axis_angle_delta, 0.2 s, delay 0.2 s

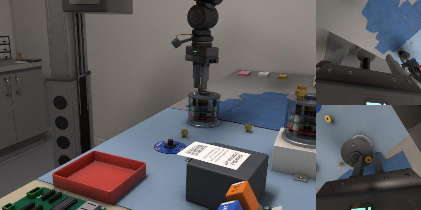R 475 -303 937, 0 0 -100, -64 77 0, 26. L 626 90 1248, 0 0 -100, 0 -100 0, 110. Base. Camera 515 -1281 1130, -17 95 -26, 98 18 1

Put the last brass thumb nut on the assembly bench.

right position: 0.0 0.0 0.0; rotation: 0.23 -0.42 0.88 0.1; gripper: 1.4
left position: 0.0 0.0 0.0
base: 0.0 0.0 0.0
